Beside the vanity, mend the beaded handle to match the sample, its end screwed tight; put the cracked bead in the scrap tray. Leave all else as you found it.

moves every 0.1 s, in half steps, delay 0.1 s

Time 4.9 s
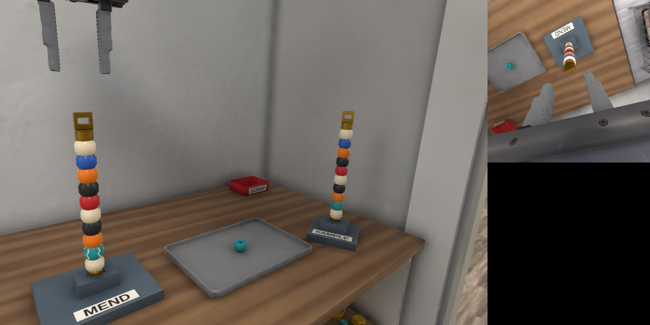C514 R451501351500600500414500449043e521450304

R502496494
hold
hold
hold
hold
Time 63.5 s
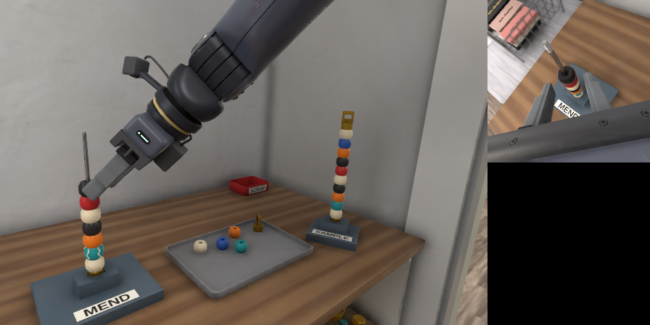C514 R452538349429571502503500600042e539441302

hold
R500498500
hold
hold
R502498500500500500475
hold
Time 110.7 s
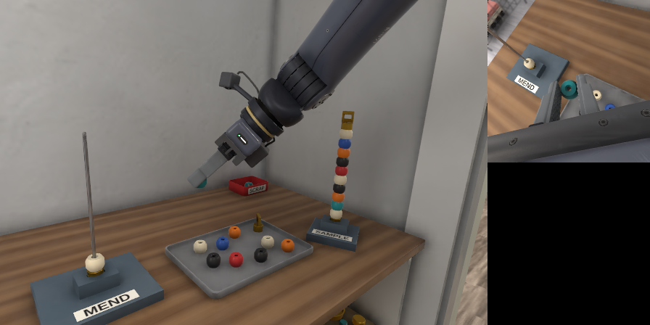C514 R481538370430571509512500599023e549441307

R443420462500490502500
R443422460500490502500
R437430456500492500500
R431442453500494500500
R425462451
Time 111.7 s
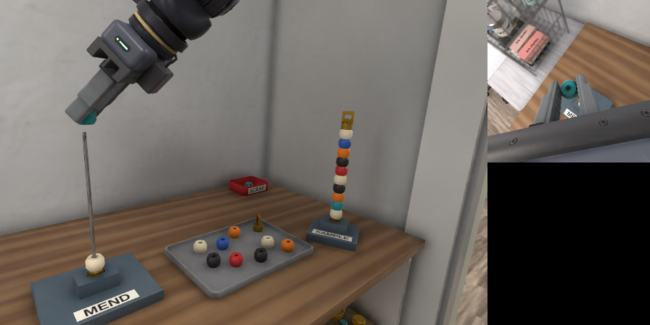C514 R449514349430571503503500600023e546438294

R502500500
hold
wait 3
R504498502
hold
hold
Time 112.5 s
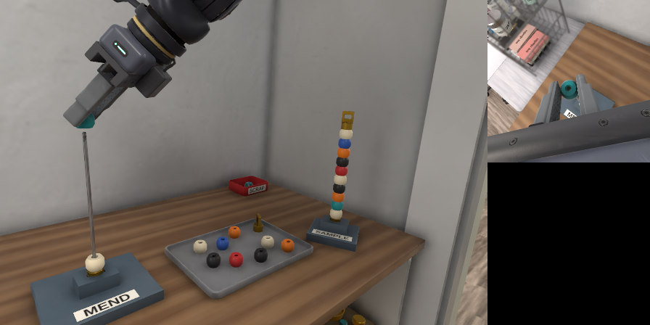C514 R449515349429571502503500600023e546438294

hold
R502506500
R502510500
R500514500
R500518500
R502534500
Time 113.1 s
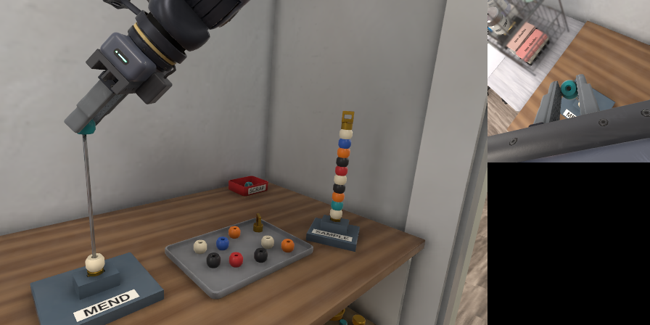C514 R449517349429571503503500600023e545438295

R502554500
R502572500
R502582500
R502586500
R502588500
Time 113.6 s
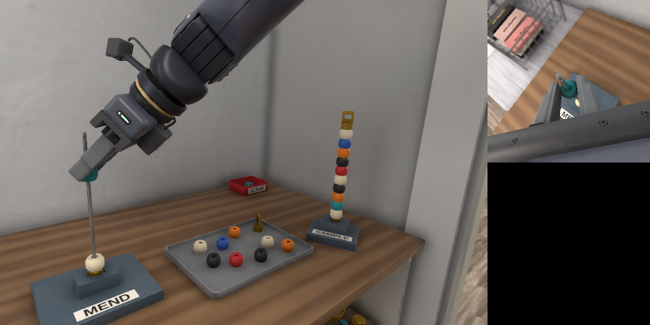C514 R449535349429571502503500600023e540441301

R502588500
R502586500
R502578500
R502564500
R502540498
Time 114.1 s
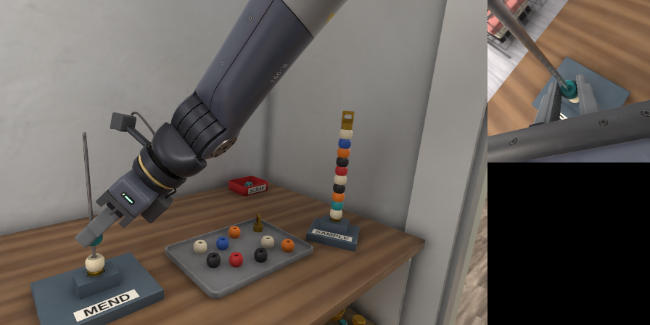C514 R449558349429571502503500600023e529448311

R502518498
R502504500
hold
hold
R500500500500500500519
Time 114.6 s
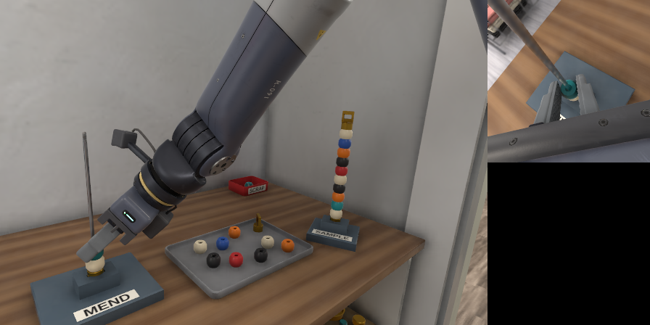C514 R449562349429571502503500600023e526451314

hold
hold
R502498500
hold
hold
R510496499
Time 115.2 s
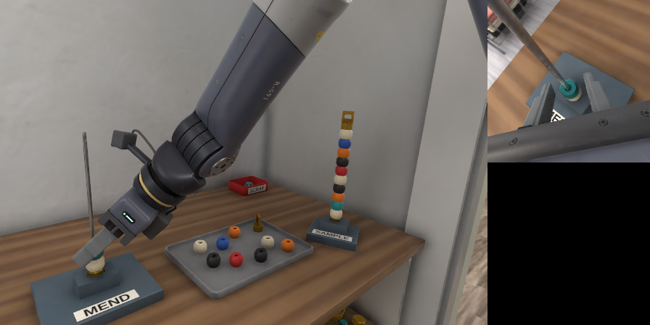C514 R449562349429571502503500600042e525451314

R528492498
R552490503
R575488507
R588492520500504500493
R597498540500514500500
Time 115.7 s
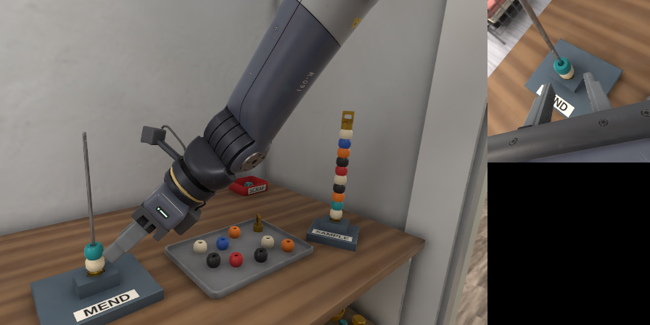C514 R461560350429570503503500600042e531448313

R600504553500520500500
R600506559500520500500
R598508562500520498500
R598508562500520498500
R600508559500520500500
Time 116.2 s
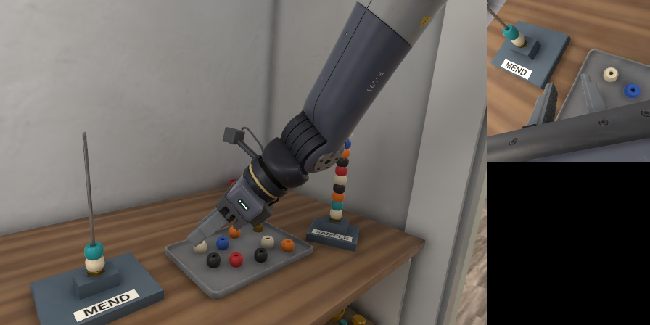C514 R488561365431570515521500598035e544446317

R600508559500520500500
R598506560500520498500
R598506560500520498500
R592512556500518500500
R577520547500516500500
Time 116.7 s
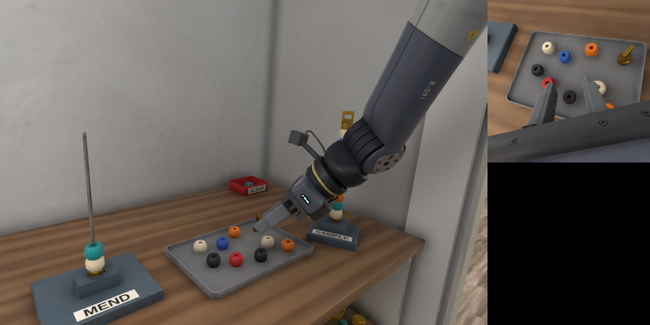C514 R515563381434571527538500592035e557447324

R552528531500512500500
R527536516
R510532505
R502514500
hold
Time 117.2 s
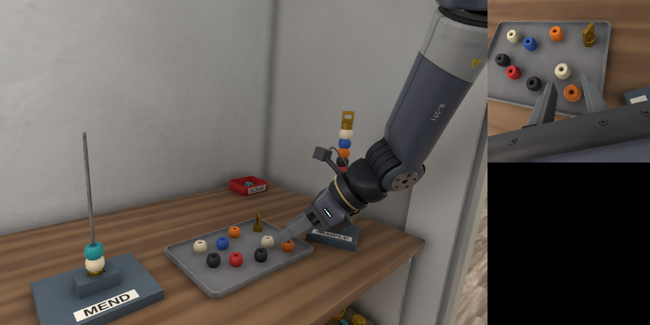C514 R524571386436570531544501590035e562452332

hold
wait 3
R498500498
hold
hold
hold
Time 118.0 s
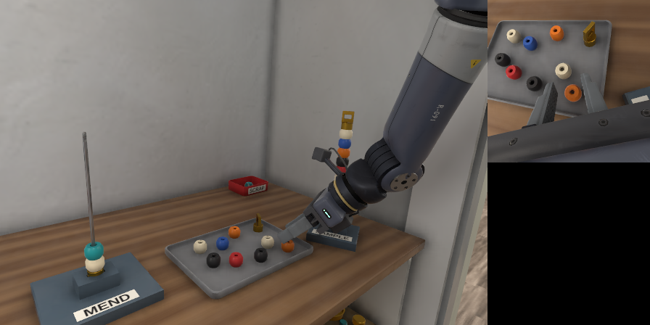C514 R524571386436570531544501590035e562453332

R500510500
R500522500
R502528500
R502524498
R500514498
hold
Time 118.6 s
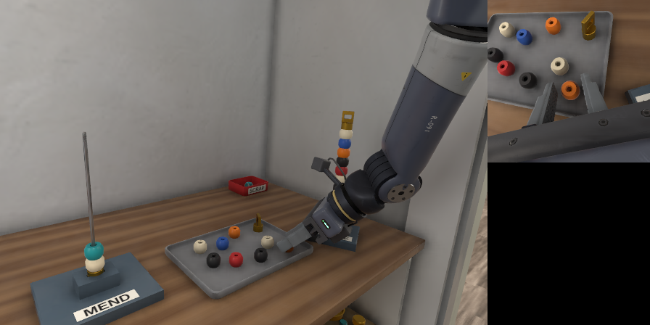C514 R524576386436570531544501590035e562456337

hold
R502498500500500498482
hold
hold
R500500498
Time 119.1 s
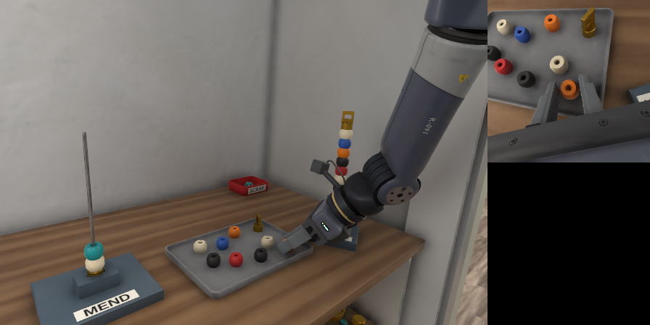C514 R524577386437571531544500590025e562456337

R500498498
R500484498500500500492
R498464498
R487440493500498502500
R473422486500496502500
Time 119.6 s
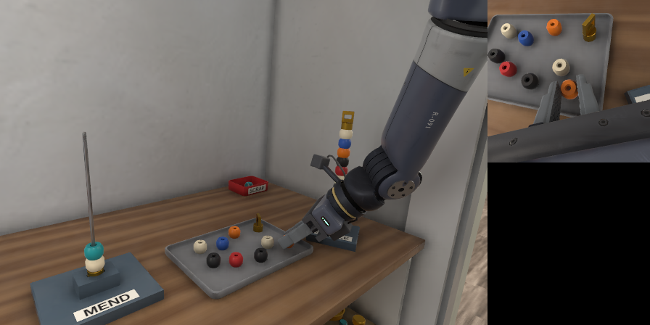C514 R524573386437571531545500590024e562454334

R452420475500490500500
R433426464500484500500
R423430459500482500500
R423432459500484500500
R423432461500484502500
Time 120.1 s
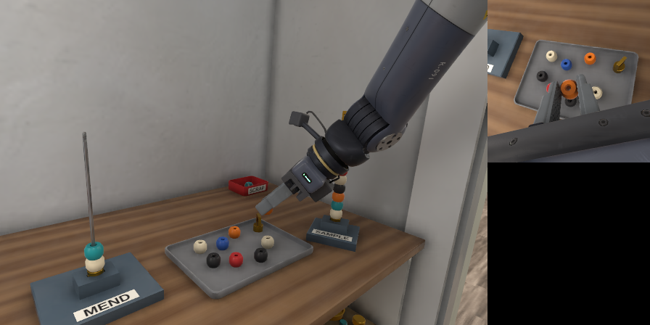C514 R510553379434571525535500594024e557443316

R423432461500484502500
R423432461500484502500
R423432459500484500500
R425434459500484500500
R425434461500484502500
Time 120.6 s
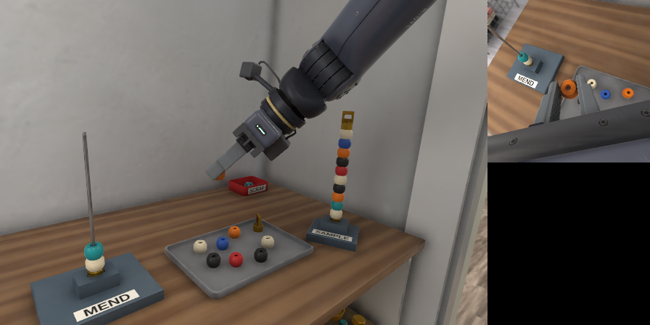C514 R490537370431571516523500597024e554438301

R425432461500484502500
R423432459500484502500
R421438457500484502500
R419450457500486500500
R413466458498492500500
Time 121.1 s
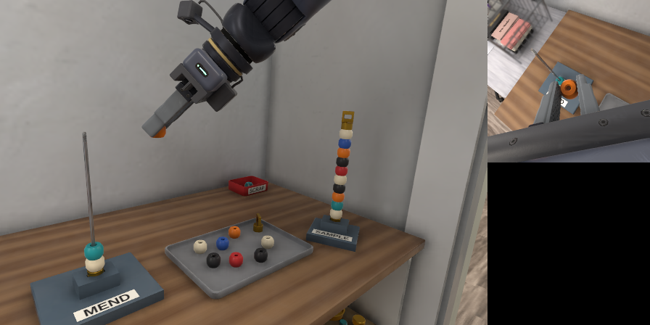C514 R469519359430571506508500600024e552437294

R415482458
R440502470
R467512482
R490510495
hold
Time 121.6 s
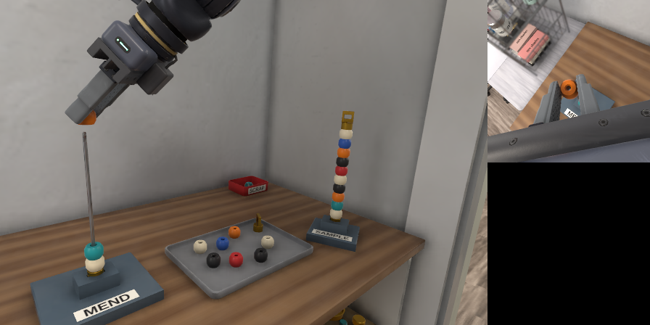C514 R449515349430571502503500600024e546438294

hold
hold
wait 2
R504500502
hold
hold
